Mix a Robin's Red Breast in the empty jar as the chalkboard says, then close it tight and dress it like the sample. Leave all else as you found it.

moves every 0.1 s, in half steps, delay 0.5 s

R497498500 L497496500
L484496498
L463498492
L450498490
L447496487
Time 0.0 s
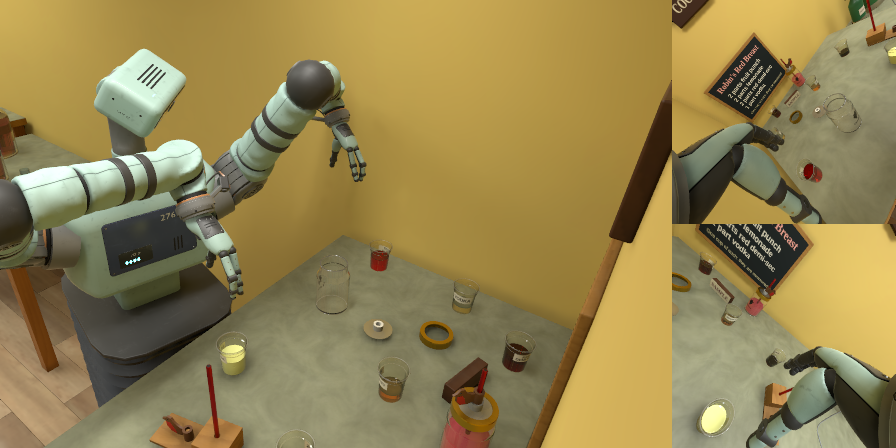C531 R456630421500600500564500423081t513490603i518589604m503590605e397577379 L510625528500600500436500577081t513510603i518411604m503411605e489560481

L460496490
hold
L494498501
hold
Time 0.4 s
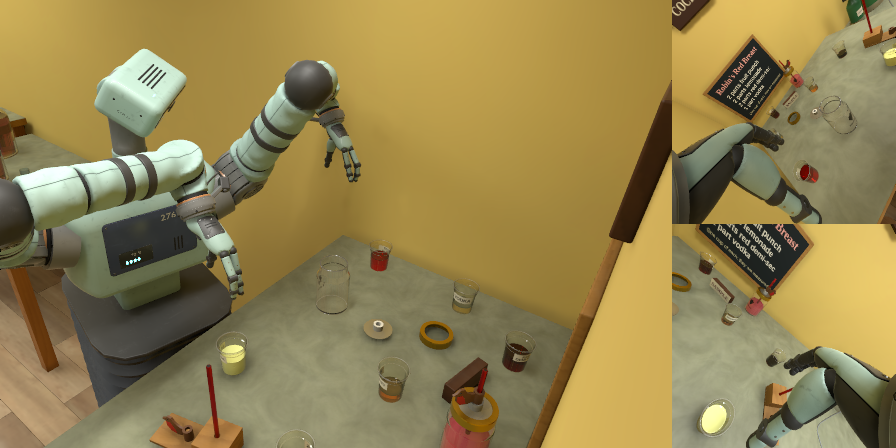C531 R456630421500600500564500423081t513490603i518589604m503590605e397577379 L504625527500600500436500576081t513510603i518411604m503411605e488560479

hold
hold
hold
L493494502
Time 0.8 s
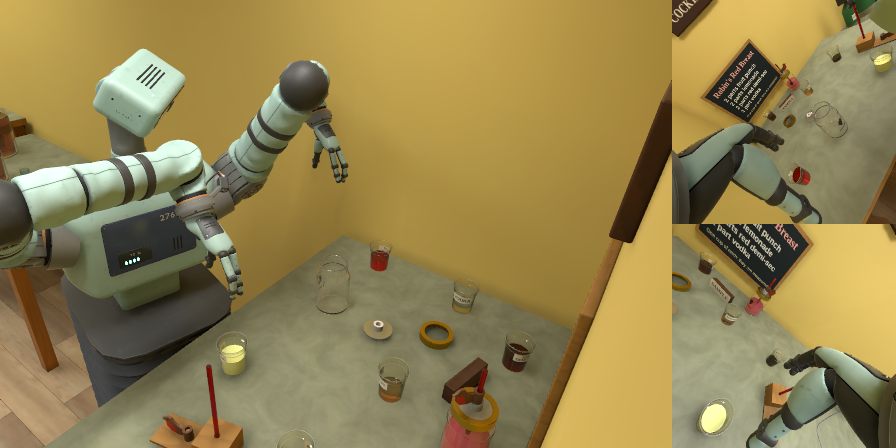C531 R456630421500600500564500423081t513490603i518589604m503590605e397577379 L499625525500600500436500577081t513510603i518411604m503411605e487560478

L493494502
hold
hold
B500500501
B500500506
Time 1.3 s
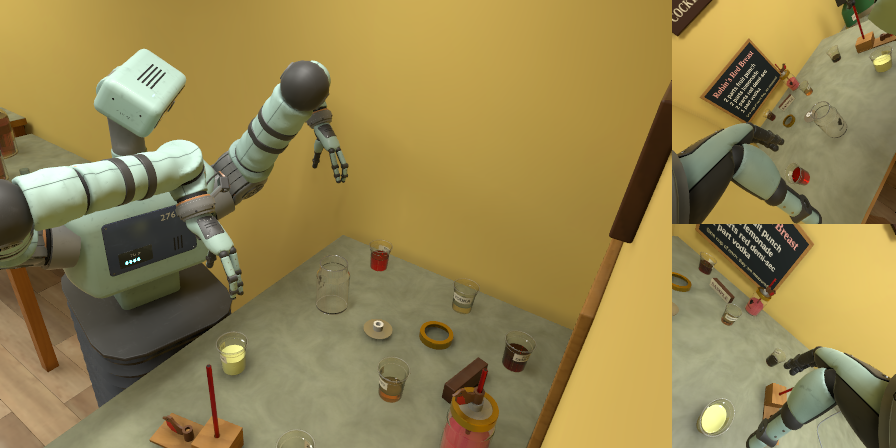C531 R456630421500600500564500423081t513490603i518589604m503590605e397577379 L499625526500600500436500577081t513510603i518411604m503411605e487560478

B500500514
B500500524
B500500533
B499500541
B499500549
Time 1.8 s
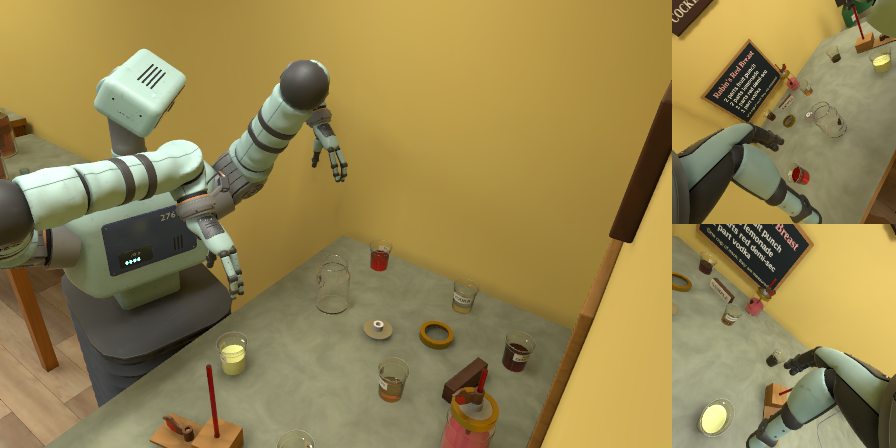C531 R457630422500600500565500424081t513490603i518589604m503590605e398577379 L499625526500600500435500576081t513510603i518411604m503411605e487560479

B500500556
B500500562
B499500567
B499500572
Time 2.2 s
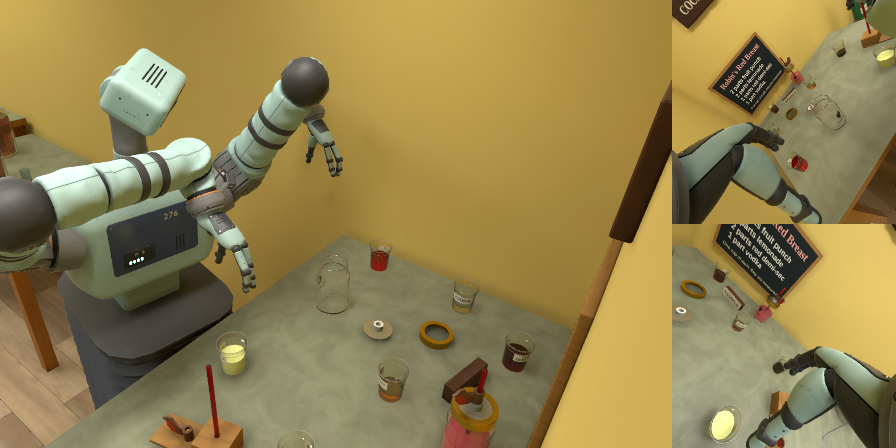C531 R462630428500600500572500430081t513490603i518589604m503590605e407577380 L494625536500600500428500570081t513510603i518411604m503411605e487560487

L494496501 B500500576
B500501579
B499501580
B499500581
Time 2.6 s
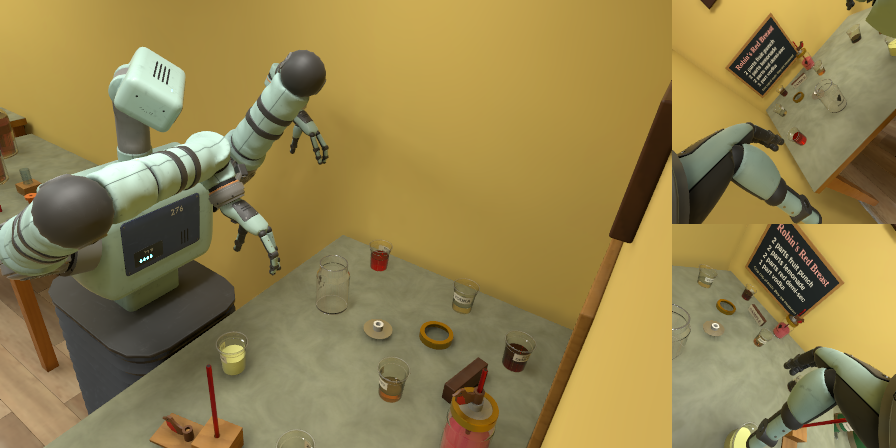C531 R471630442500600500584500445081t513490603i518589604m503590605e426577385 L482625554500600500417500555081t513510603i518411604m503411605e484560505

R496496499 B499500580
B499500578
B499500575
B500500571
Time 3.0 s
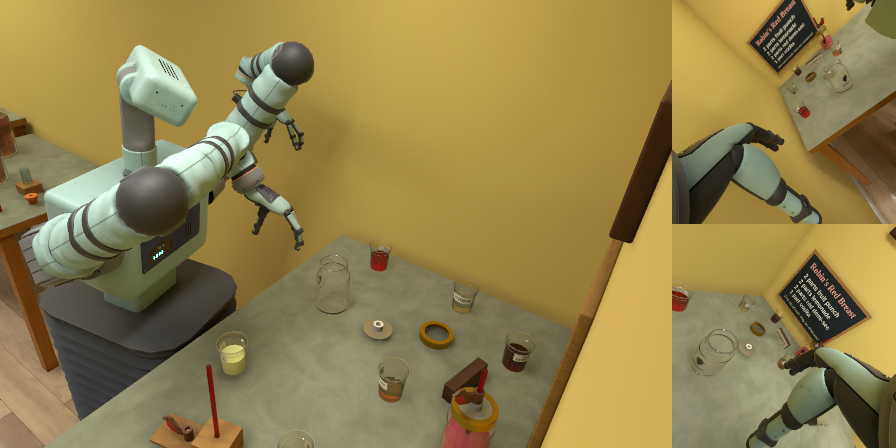C531 R478630461500600500594500466081t513490603i518589604m503590605e448577395 L462625573500600500406500534081t513510603i518411604m503411605e475559526

B500500566
B499500561
B499500554
B500500547
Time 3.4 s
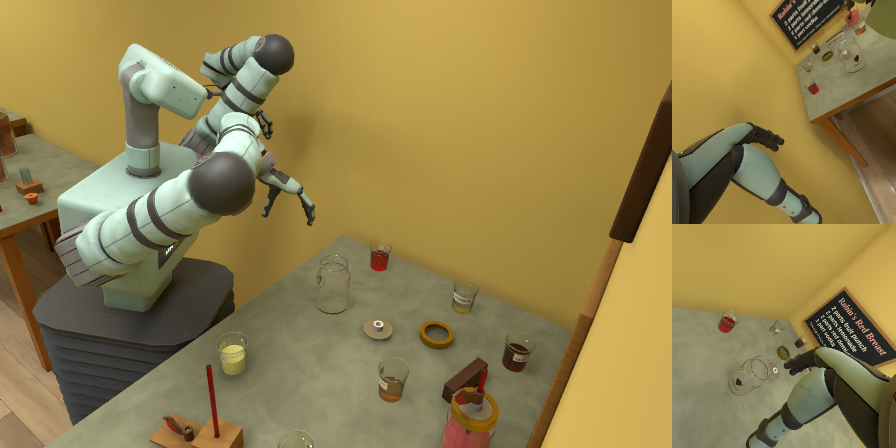C531 R479630482500600500599500490081t513490603i518589604m503590605e466577410 L437625587500600500401500510081t513510603i518411604m503411605e462559544

B500500540
B500500531
B500500522
B500500513
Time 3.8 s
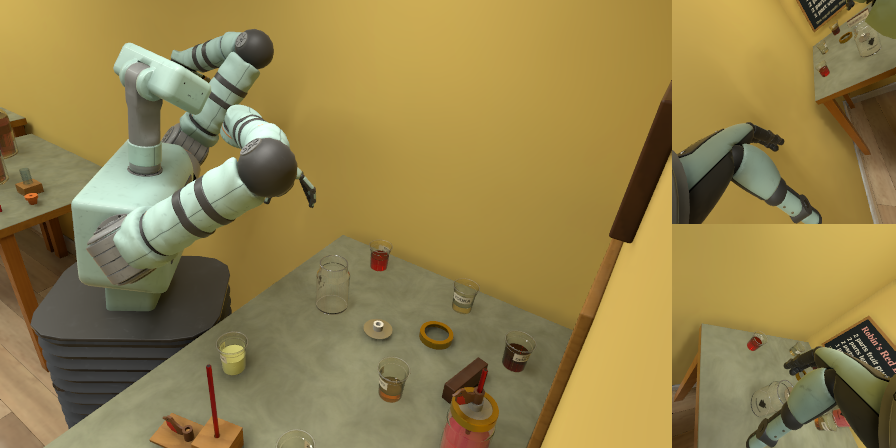C531 R478630498500600500600500509081t513490603i518589604m503590605e478577425 L417625593500600500400500491081t513510603i518411604m503411605e449560555

hold
hold
R517476498508510506500t500501500i500499500m500499500 B500500500
R543456500518520513500i500498501
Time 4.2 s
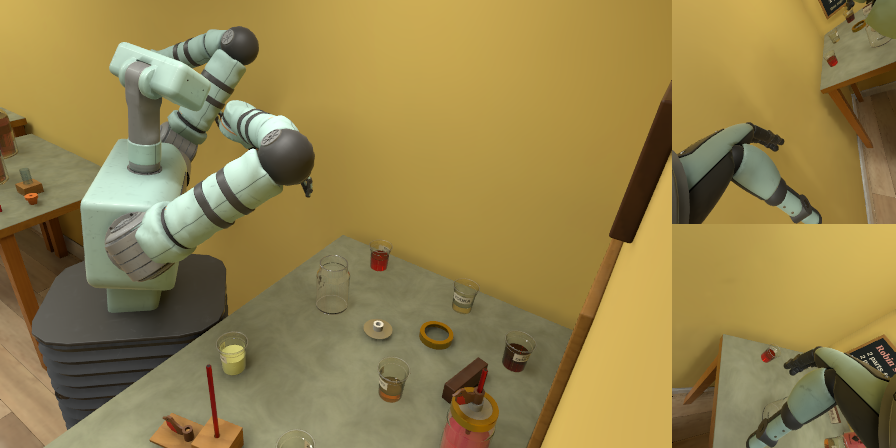C531 R476630506500600500598500519081t513490603i518589604m503590605e484577434 L406625595500600500402500481081t513510603i518411604m503411605e441560561

R574466501528526519500t500509503i500494502m500496501
R602488502534532521500t500503501i500497501m500498500
R610514500537540518500t500506502i500496501m500499500
R603534500538546509500t500511502i500494501m500498500e534574475
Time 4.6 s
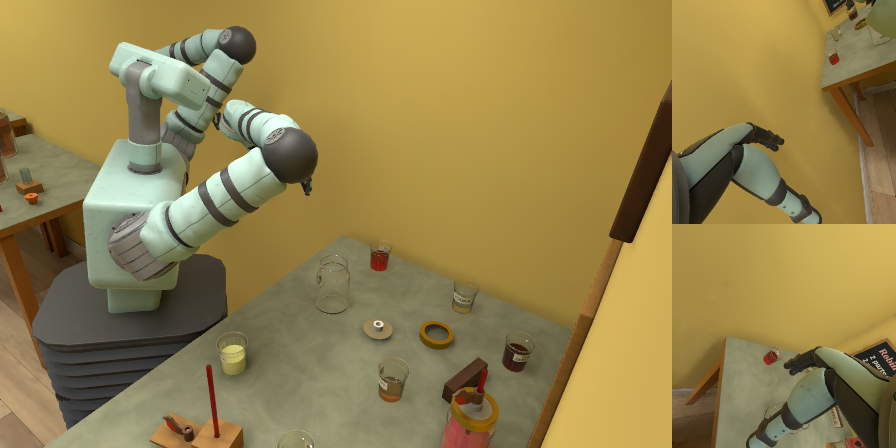C531 R477628507498600502599502517081t513490603i518589604m503589605e484577434 L405625595500600500402500480081t513510603i518411604m503411605e441560561

R584546501537550501500t500517502i500491501m500496500
R570554500533552493500
R556558499528552486500t500508500i500499500
R544562501524552481500t500486498i500512497m500501500
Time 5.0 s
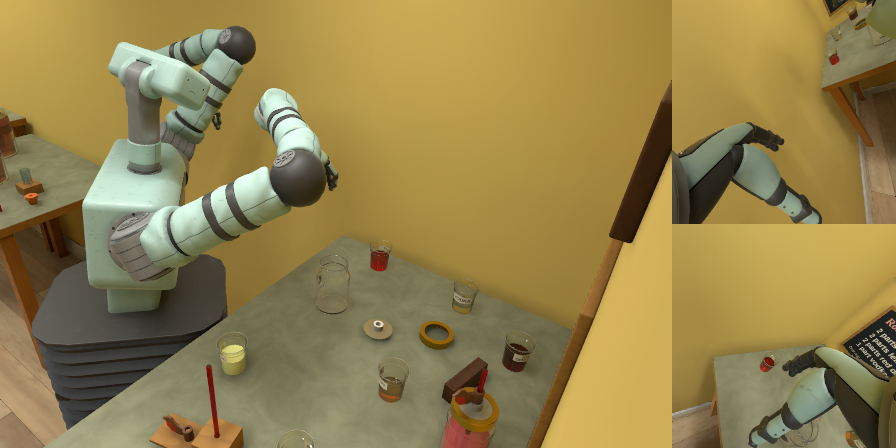C531 R497625509486595527599516494078t513495605i518583606m503587606e490587424 L405625595500600500402500480081t513510603i518411604m503411605e441560561

R536566502521554476500e505510536
R528570503518554473500e495480559
R522570504512554471500e491478581
R518570503507552470500e485486606
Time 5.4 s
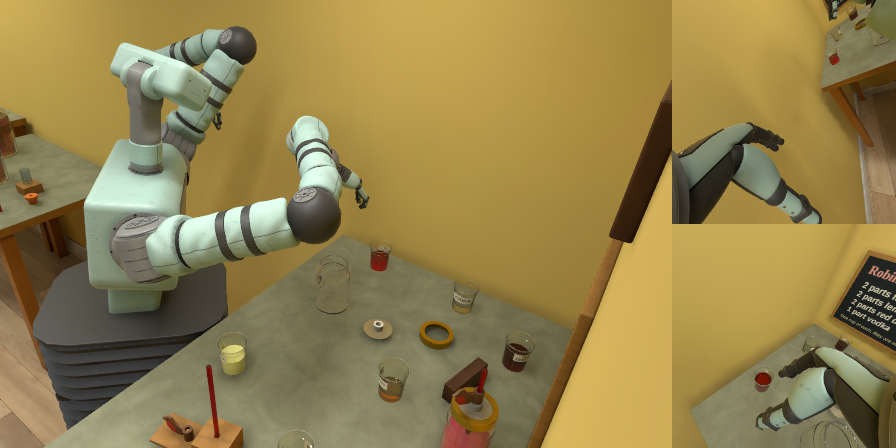C531 R514637510505585552591518462054t513511607i517571608m503583606e495600422 L405625595500600500402500480081t513510603i518411604m503411605e441560561

R518568506502544474500e480496610
R517560508498534479500e479512597
R509538504497520488500e483510565
R503514500e490500530
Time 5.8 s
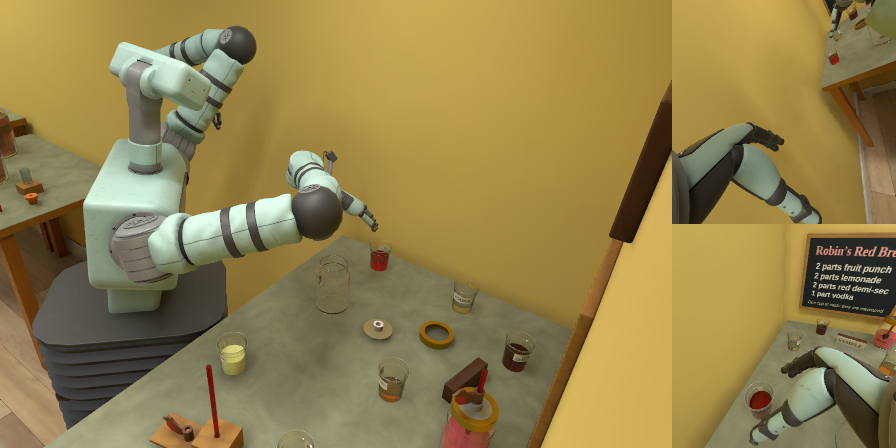C531 R523652511542574553571510430075t513495605i517581607m503585606e495599434 L405625595500600500402500480081t513510603i518411604m503411605e441559561

Re497502510
R498496496500500500500
R497496498
hold
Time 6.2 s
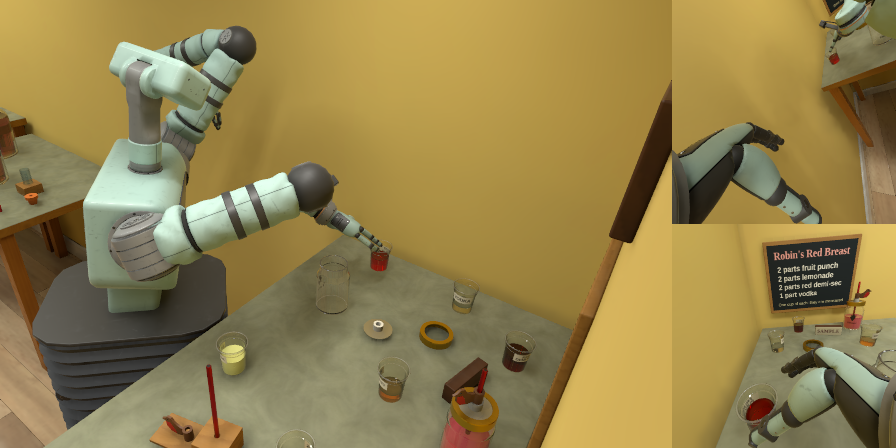C531 R528665512565565540552500415076t513495605i517581607m503585606e490599454 L405625595500600500402500480081t513510603i518411604m503411605e441559561

hold
hold
R498496496
R496494495
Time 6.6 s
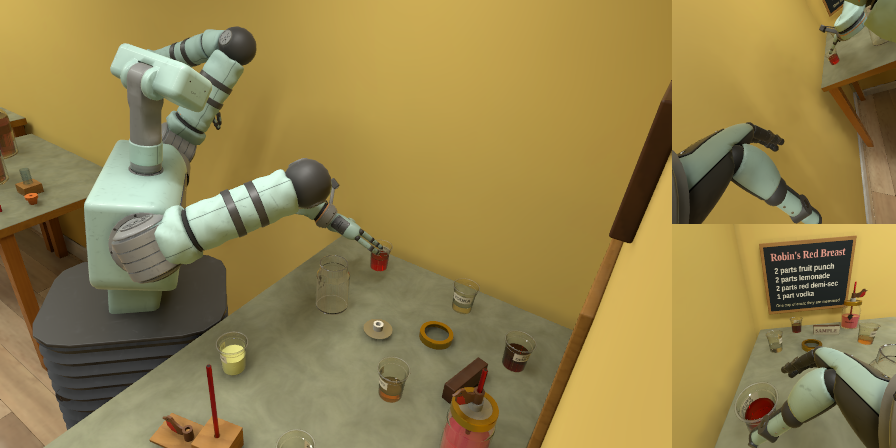C531 R528665512565565539552500414076t513494605i517581607m503585606e490599455 L405625594500600500402500480081t513510603i518411604m503411605e441560561

hold
hold
hold
R512518504t500504500i500501499m500496500e498512516
R524538511i500501499e493520532
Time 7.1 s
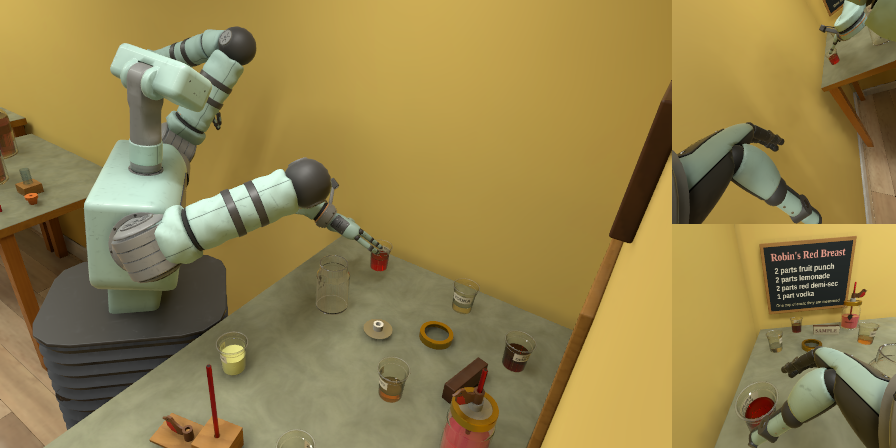C531 R528665512565565539552500414076t513494605i517581607m503585606e490599454 L405625595500600500402500480081t513510603i518411604m503411605e441560561

R528544513500502500500i500501499m500496500e491522536
R528540513i500503499e490522533
R522536511
R517526508
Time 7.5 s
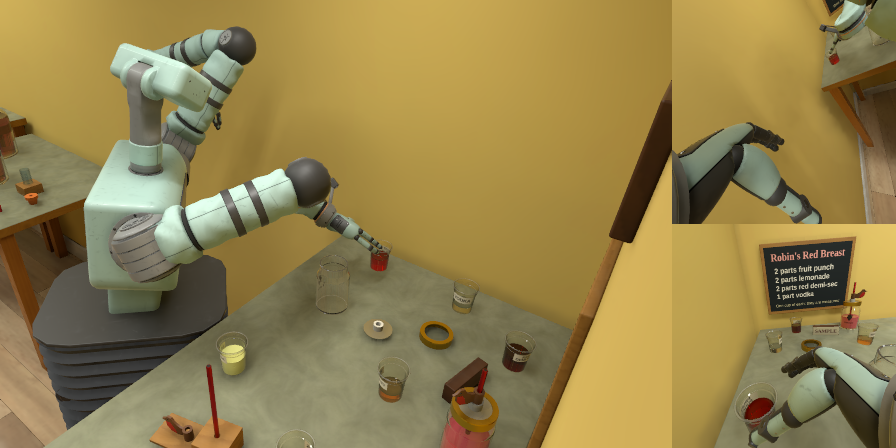C531 R529667513565565539551500414075t513495605i517581607m503584606e490599456 L405625595500600500402500480081t513510603i518411604m503411605e441560561

R509514502t500505501m500498500
Rt500501500i501506499m500499500
R497496498501500498500i501504499
Rt500498499i500503498
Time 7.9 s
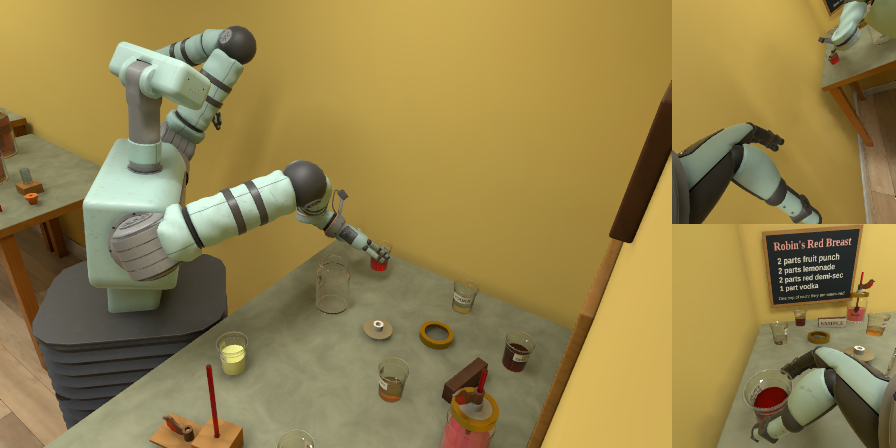C531 R535676516565565538550500414069t513499605i517579607m503580606e488605463 L405625595500600500402500480081t513510603i518411604m503411605e441559561

Ri500501499
Rt500502500i500499499m500498500
Rt500508500i500496499m500492500
Rt500512500i500505499m500488500
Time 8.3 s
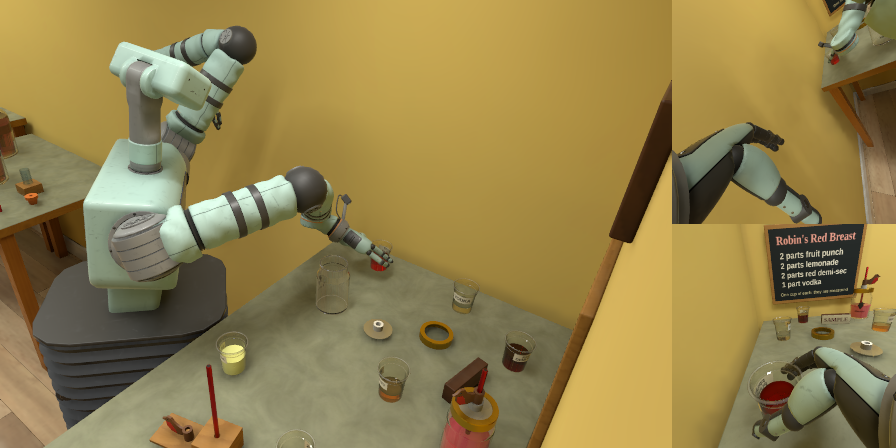C531 R536679516566565538551500414067t513500605i518581607m504579606e488607463 L405625595500600500402500480081t513510603i518411604m503411605e441559561

Rt500511500i500509498m500488500
Rt500503500i500507499m500496500
Rt500504500i500495500m500500499
Rt500506500i500491501m500500499
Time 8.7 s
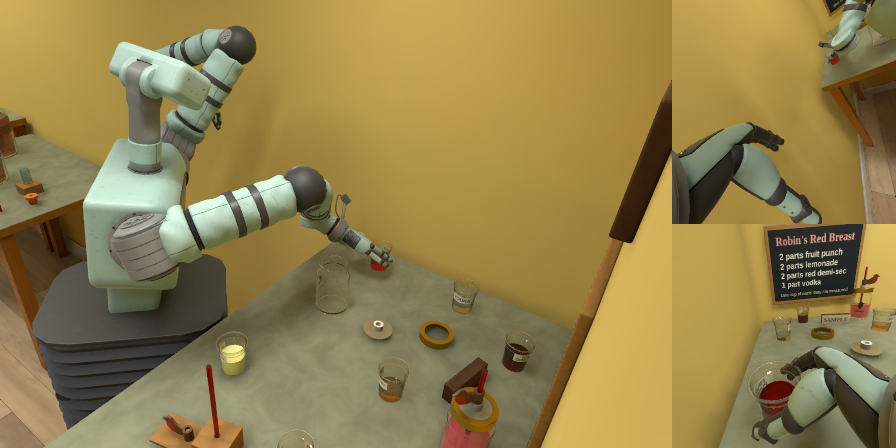C531 R536679517566565538551500414063t513501605i517578607m504577606e488607463 L405625595500600500402500480081t513510603i518411604m503411605e441559561

hold
Ri500496500m500497500
Rt500504499m500495499
Rt500504499i500498499
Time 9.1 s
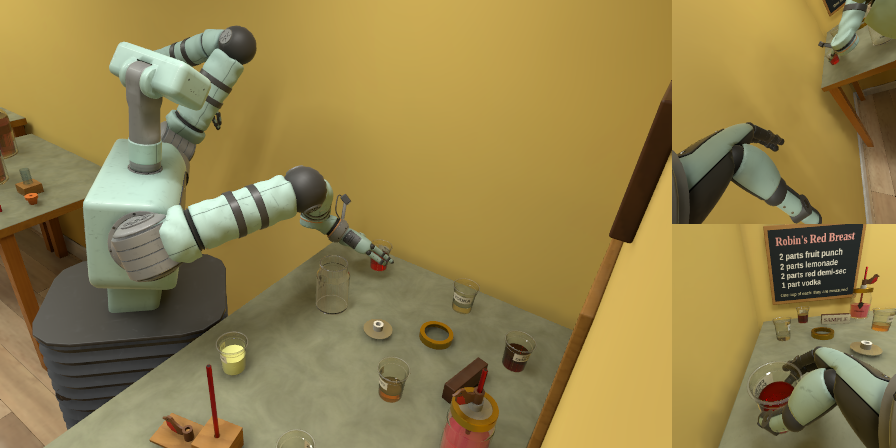C531 R536679517566565538551500414054t513509605i517583606m504569606e488607463 L405625595500600500402500480081t513510603i518411604m503411605e441559561

Rt500505499i500498499
Rm500495500
Rt500506500i500498500m500494500
Rt500507500
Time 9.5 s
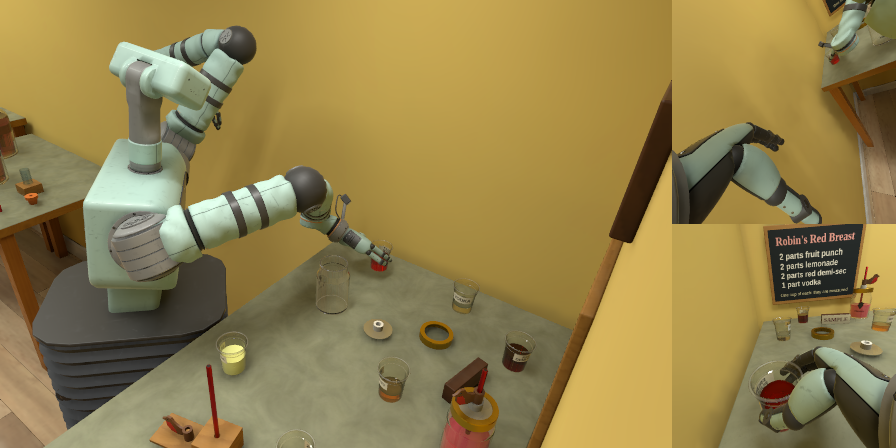C531 R536679517566565538551500414047t513512605i517575607m503570605e488607463 L405625595500600500402500480081t513510603i518411604m503411605e441559561

Ri500498500m500493499
hold
hold
R500476497500498500500
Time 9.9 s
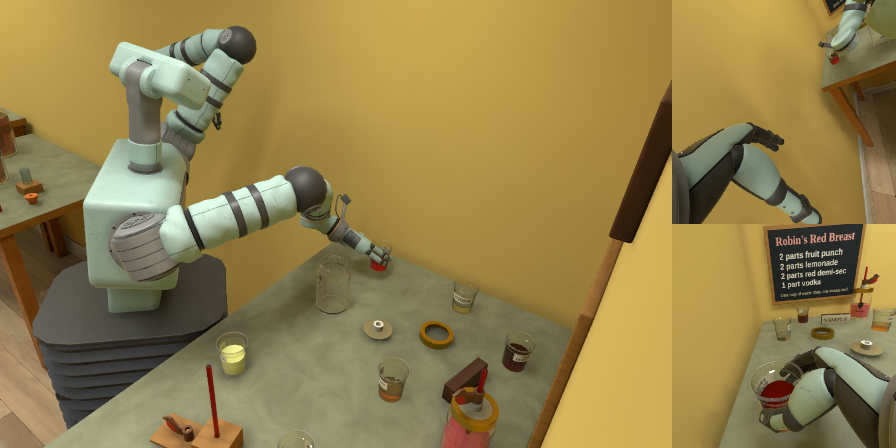C531 R536679517566565538551500414046t513513604i517573606m503569605e488607463 L405625595500600500402500480081t513510603i518411604m503411605e441559561

R498450496e492458494
R491426496e484434495
R482408494500502500500
R470404487500506500500t499507499i500499500m501493499
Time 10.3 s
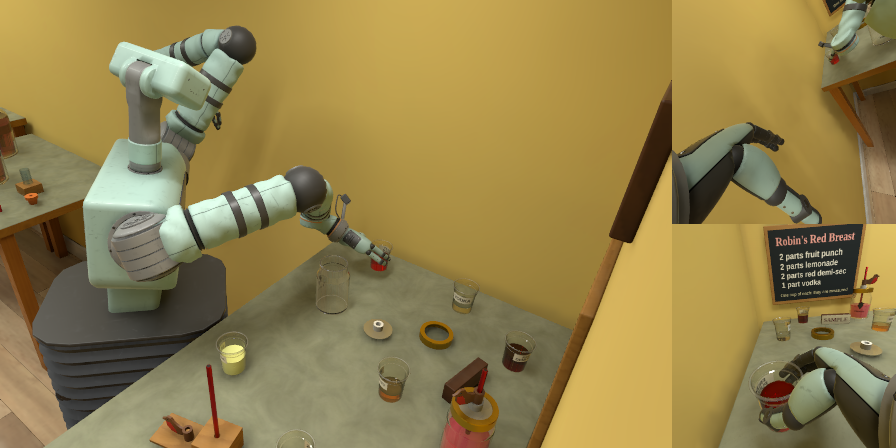C531 R536678517566565538551500414044t513513605i517571606m503568605e488607463 L405625595500600500402500480081t513510603i518411604m503411605e441559561

R460408480499506502500
R447418470500508503500
R433430462502508504500
R425446453506508509500
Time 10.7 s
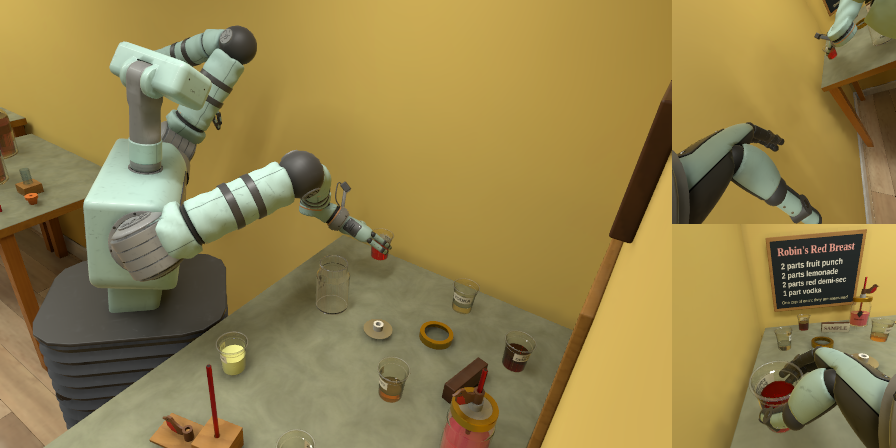C531 R534664516566565539551500414044t513513605i517571606m503568605e485594461 L405625595500600500402500480081t513510603i518411604m503411605e441559561

R421462445508508516500
R420478440510510523500
R421494435514508528500
R426506432517508530500
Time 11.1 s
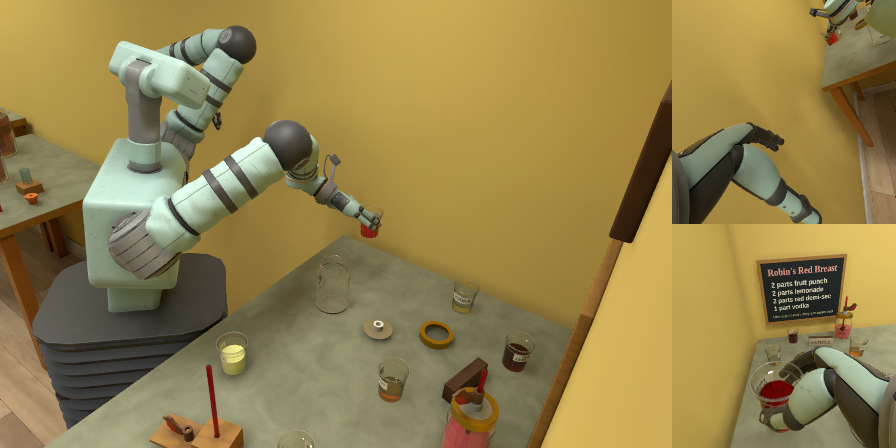C531 R523647510566566536547501412044t513513605i517571606m503568606e479578455 L405625595500600500402500480081t513510603i518411604m503411605e441559561

R435516431517508533500
R450522437518504536500
R465522446519502537500
R485518461517502533500t501509499i500499500
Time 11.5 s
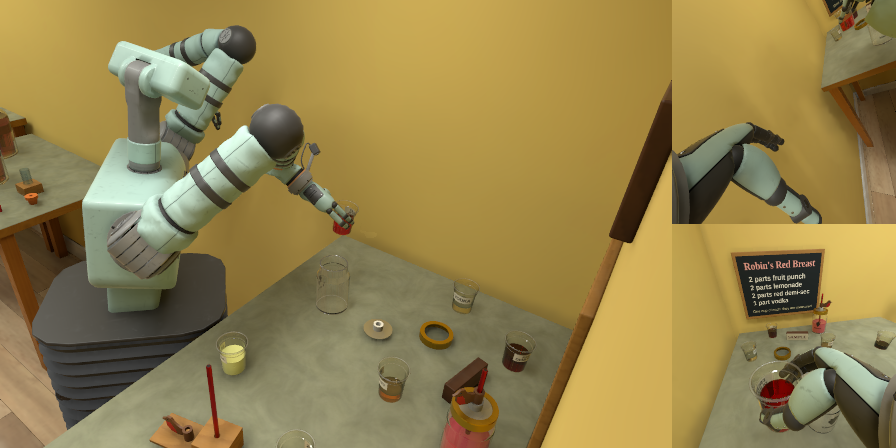C531 R506642498558572538540516410044t513513605i517571606m503568606e478571441 L404625595500600500402500480081t513510603i518411604m503411605e441559561

R499514474514500528500
R502508487508500516500
R501500496
hold
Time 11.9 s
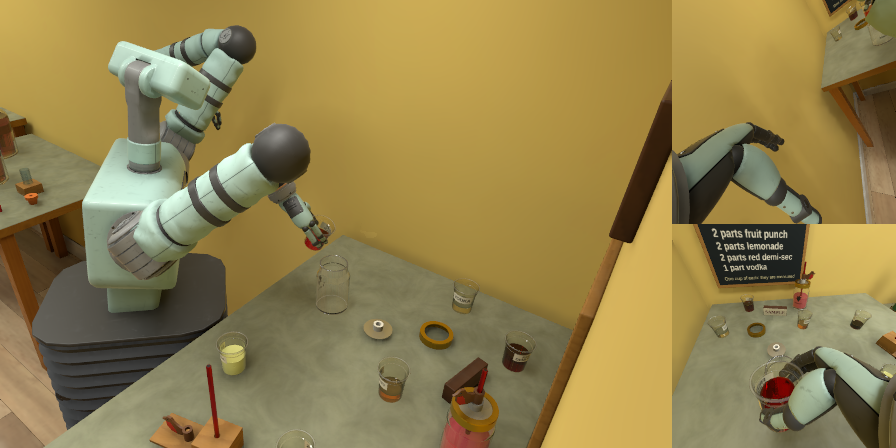C531 R494646485540579547531537412044t513513605i517571606m503568606e482575421 L405625595500600500402500480081t513510603i518411604m503411605e441559561

hold
hold
hold
hold
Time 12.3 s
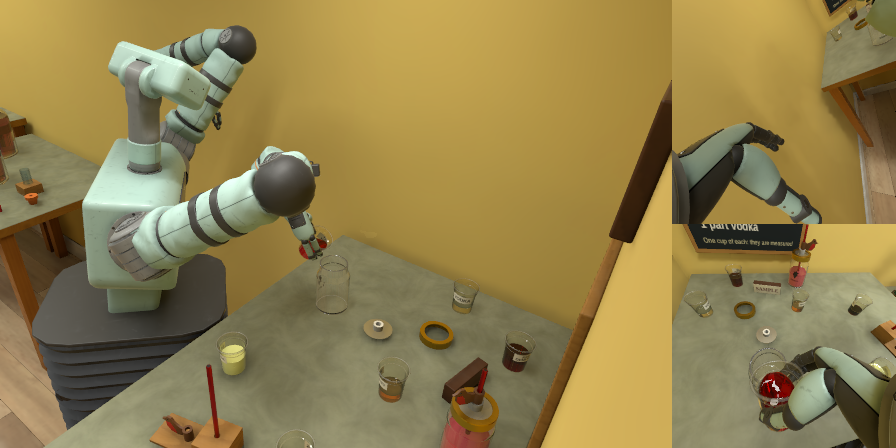C531 R494649482529580553525547415044t514513605i517571606m503569606e484580412 L405625594500600500402500480081t513510603i518411604m503411605e441559561

hold
hold
hold
hold
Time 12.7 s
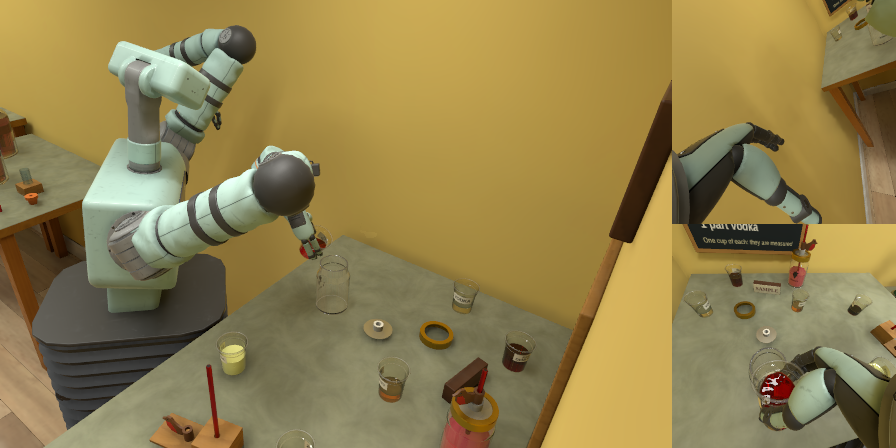C531 R494649482530580552525546415044t514513605i517571606m503569606e484580412 L405625595500600500402500480081t513510603i518411604m503411605e441559561

hold
hold
hold
hold
